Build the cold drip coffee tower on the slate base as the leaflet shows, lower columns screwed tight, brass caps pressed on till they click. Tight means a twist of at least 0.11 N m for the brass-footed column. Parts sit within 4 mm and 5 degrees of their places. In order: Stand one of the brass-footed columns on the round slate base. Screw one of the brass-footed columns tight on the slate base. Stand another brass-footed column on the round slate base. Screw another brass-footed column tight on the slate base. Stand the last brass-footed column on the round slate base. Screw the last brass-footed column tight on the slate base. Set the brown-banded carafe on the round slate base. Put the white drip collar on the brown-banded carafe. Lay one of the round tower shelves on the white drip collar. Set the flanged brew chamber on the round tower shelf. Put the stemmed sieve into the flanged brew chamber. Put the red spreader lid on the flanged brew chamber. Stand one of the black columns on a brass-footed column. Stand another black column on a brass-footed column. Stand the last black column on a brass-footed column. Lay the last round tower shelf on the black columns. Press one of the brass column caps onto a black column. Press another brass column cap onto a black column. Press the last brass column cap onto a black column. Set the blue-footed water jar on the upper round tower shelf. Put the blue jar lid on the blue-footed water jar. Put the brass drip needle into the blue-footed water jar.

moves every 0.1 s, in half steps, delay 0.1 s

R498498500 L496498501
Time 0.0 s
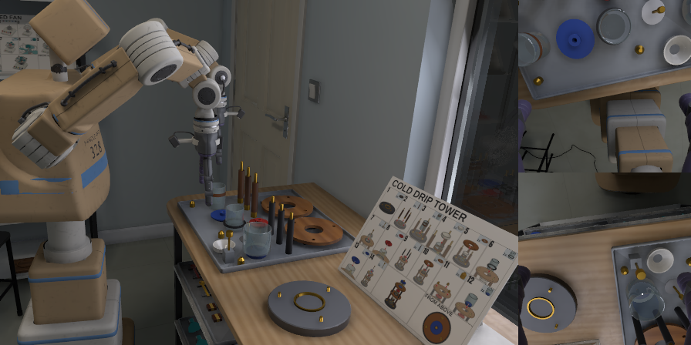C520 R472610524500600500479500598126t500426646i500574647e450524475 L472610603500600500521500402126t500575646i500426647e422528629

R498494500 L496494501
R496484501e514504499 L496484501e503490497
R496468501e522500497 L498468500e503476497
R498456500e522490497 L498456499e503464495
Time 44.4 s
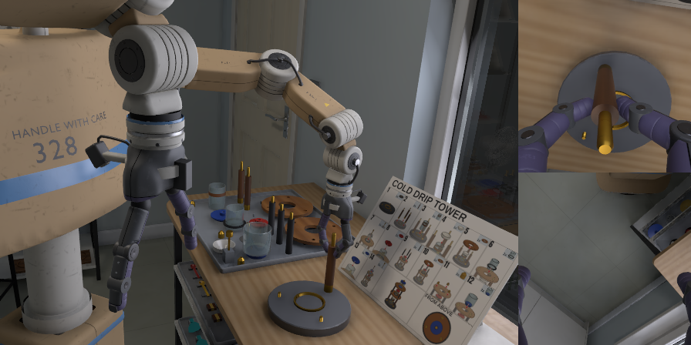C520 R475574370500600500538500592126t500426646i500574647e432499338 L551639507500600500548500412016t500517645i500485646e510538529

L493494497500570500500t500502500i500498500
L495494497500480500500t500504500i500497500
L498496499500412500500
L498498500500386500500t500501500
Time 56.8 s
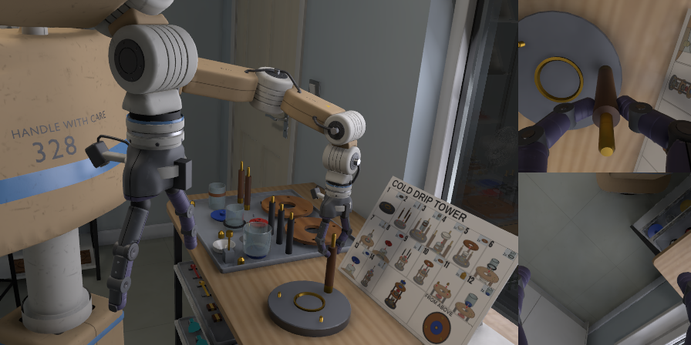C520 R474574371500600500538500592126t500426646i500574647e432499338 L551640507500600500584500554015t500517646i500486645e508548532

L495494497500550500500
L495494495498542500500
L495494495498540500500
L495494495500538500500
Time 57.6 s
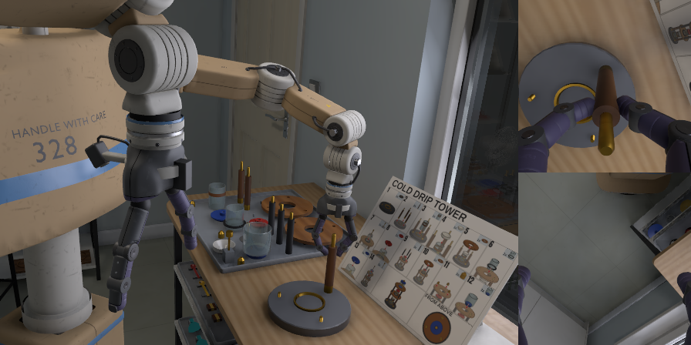C520 R475574370500600500538500592126t500426646i500574647e432499338 L551640507500600500600500493015t500517646i500486646e509546531

L495494495498540500500
L495494495498538500500
L495494495500540500500e505488486
L492496494500540500500
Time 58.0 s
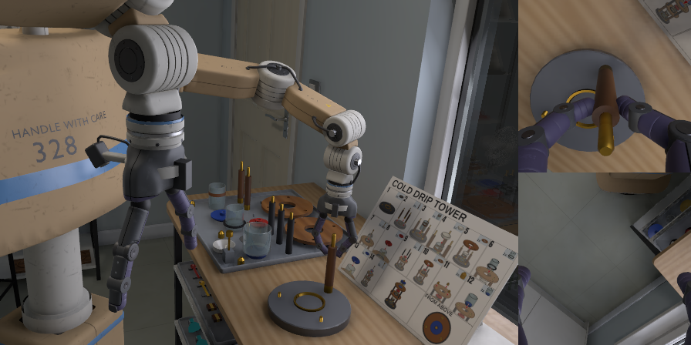C520 R475574370500600500538500592126t500426646i500574647e432499338 L551640508499600500594500466015t500517646i500485646e509545531

L492494494500540500500
L493494496500538500500
L493496496500538500500
L492494494498540500500
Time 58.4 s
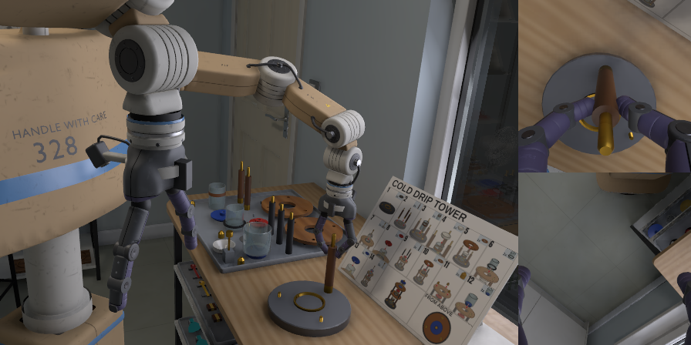C520 R475574370500600500538500592126t500426646i500574647e432499338 L551640508500600500581500441015t500517646i500485646e509542530

L492494494498540500500
L493496496500540500500
L493496496500540500500
L492494494500540500500
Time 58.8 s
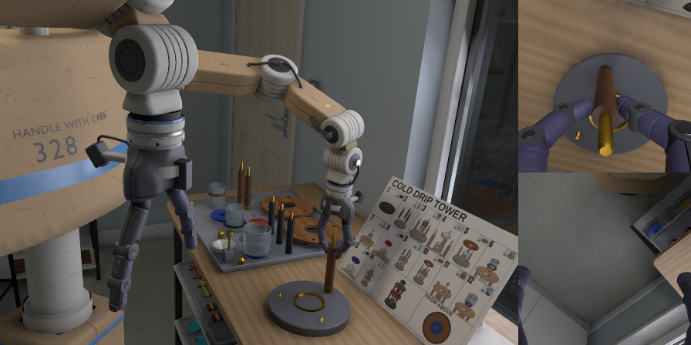C520 R475574370500600500538500592126t500426646i500574647e432499338 L551640508500600500562500421015t500517646i500485646e509541530

L493494496500538500500
L493496496500528500500
L493496496500520500500
L496496499500494500500
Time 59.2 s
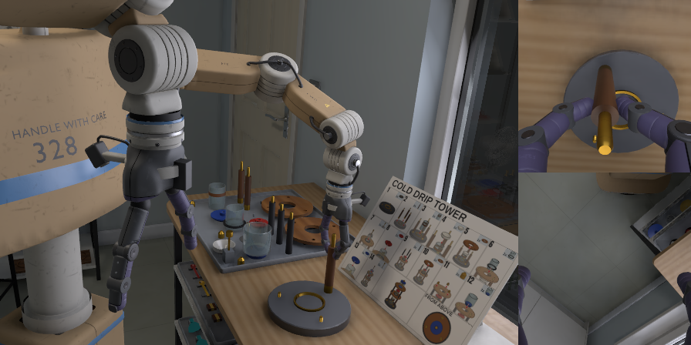C520 R474574370500600500538500592126t500426646i500574647e432499338 L551640507500600500542500409015t500516646i500485646e510540529

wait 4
L496494499t500489495i500517493
Lt500498499i500503499
Lt500502500i500498500
L496494499t500503500i500497500
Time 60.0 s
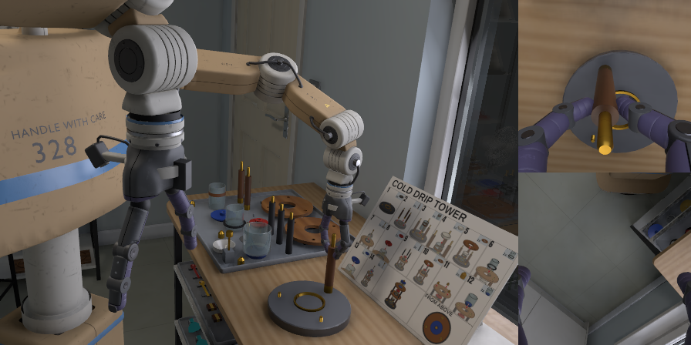C520 R474574370500600500538500592126t500426646i500574647e432499338 L551640507500600500546500411017t500517646i500484646e510540529

Lt500505500i500495500
Lt500505500i500495500
Lt500503500
Li500498500
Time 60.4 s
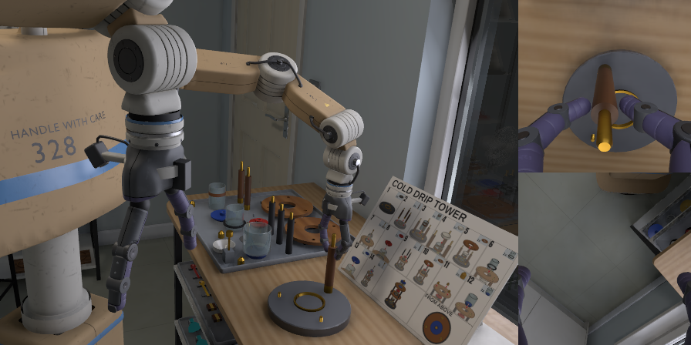C520 R474574370500600500538500592126t500426646i500574647e432499338 L551639507500600500546500411027t500522646i500479646e510540529

hold
L498498500
hold
hold
hold
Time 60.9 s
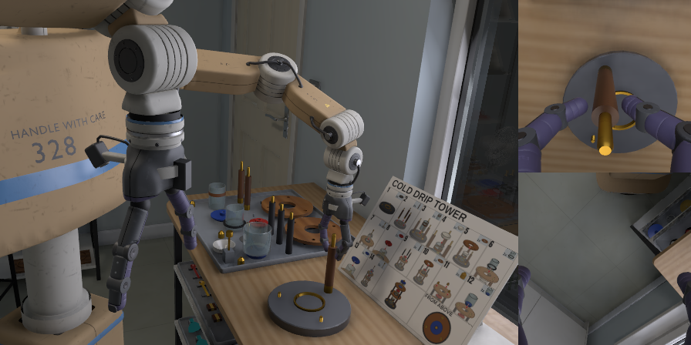C520 R474574370500600500538500592126t500426646i500574647e432499338 L552640508500600500546500411030t500523646i500477646e510541529

L496472499t500503500i500497500
L496446499
L496420501
L493410504500498500500
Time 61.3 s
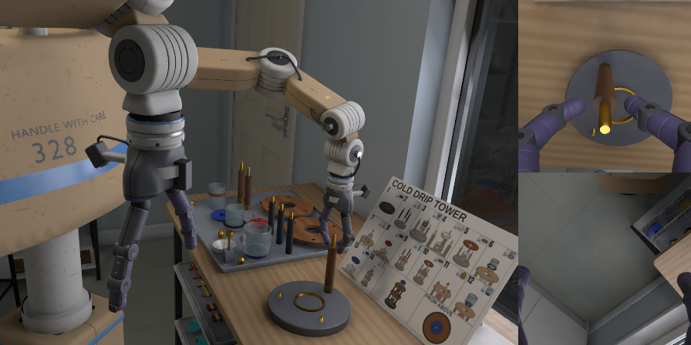C520 R474574370500600500538500592126t500426646i500574647e432499338 L551633508500600500546500411034t500526646i500475646e509538531

L489422515500490500500
L484448528500482500500
L475474553500468502500
L466488576500456502500
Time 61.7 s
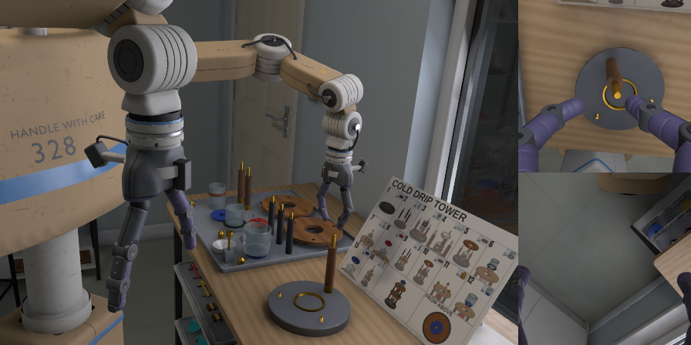C520 R474574370500600500538500592126t500426646i500574647e432499338 L550620512501600500554499416035t500526646i500474646e507530537

L461498589500448500500
L457502598500442500500
L457504596500442502500
L457506596500442502500
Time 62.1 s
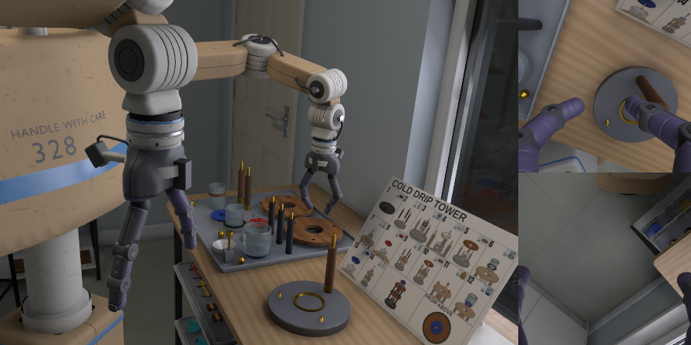C520 R474574371500600500538500592126t500426646i500574647e432499338 L542620531501600500581499442035t500526646i500474646e499531552

L459506596500442500500
L457504598502442500500
L457504596502442500500
L458504594502444500500
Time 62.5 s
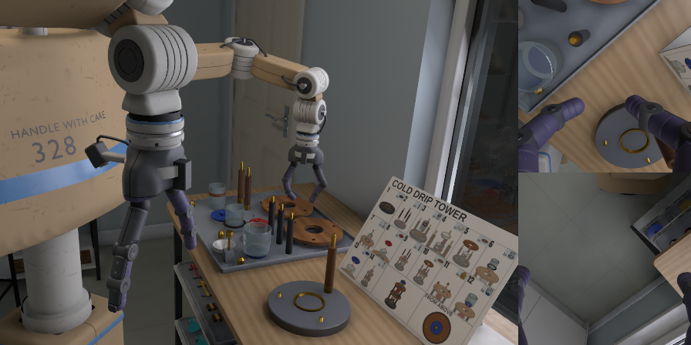C520 R474574370500600500538500592126t500426646i500574647e432499338 L534622551500600500598500479035t500526646i500474646e488534565

L464504582500450500500
L473502562500462500500
L484500535500478500500
hold
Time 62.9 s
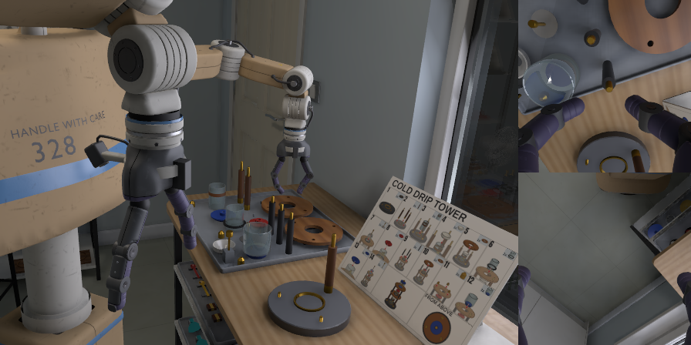C520 R474574371500600500538500592126t500426646i500574647e432499338 L528623566500600499599500511035t500526646i500474646e478536572

hold
hold
L496496499
hold
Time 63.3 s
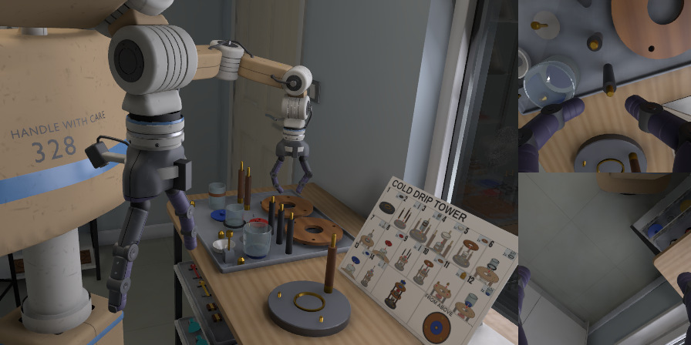C520 R474575370500600500538500592126t500426646i500574647e432499338 L528623567500600500599500513035t500526646i500474646e478536573

B499501500
B495505500
B489511500
B483516500
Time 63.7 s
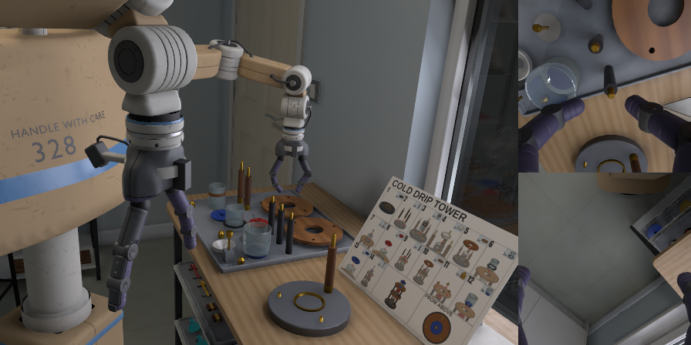C520 R474575372500600500538500592126t500426646i500574647e432499339 L527623568500600500599500512035t500526646i500474646e477536574

L495498503500500500500 B477522500
B473526500
B468531500
B465535500
